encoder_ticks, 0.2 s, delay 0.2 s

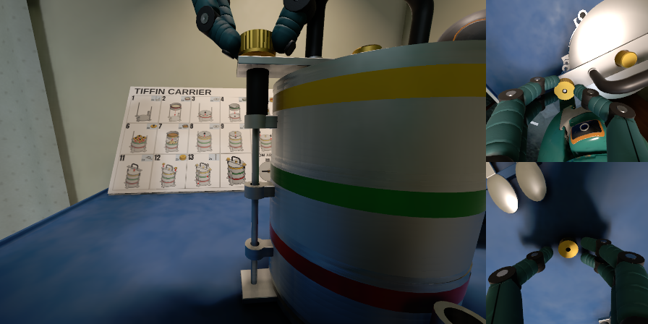R joints 112 65 -90 99 -81 76 54, 523 -191 29, 0 0 -100, -100 -4 0, 36, tips 0 -27 145, 12 26 147, -12 26 146. L joints 135 57 -71 121 -58 92 -3, 329 54 220, 1 0 -100, -16 -99 -1, 18, tips 0 17 145, 12 -18 147, -12 -18 146. Torso joints 416. Base. Head 16 11. Camera 190 26 152, 94 28 -18, 28 -96 0
3321,2787,1022,3172,1126,2918,2662,36,0,-27,145,12,26,147,-12,26,146,3579,2694,1235,3429,1384,3090,2016,18,0,17,145,12,-18,147,-12,-18,146,416,0,0,2048,2235,2168

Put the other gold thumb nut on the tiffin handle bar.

3313,2784,1020,3172,1119,2910,2664,31,0,-22,145,12,21,147,-12,21,146,3579,2694,1234,3430,1382,3089,2016,3,0,6,141,12,-8,144,-12,-10,144,416,0,0,2048,2235,2168
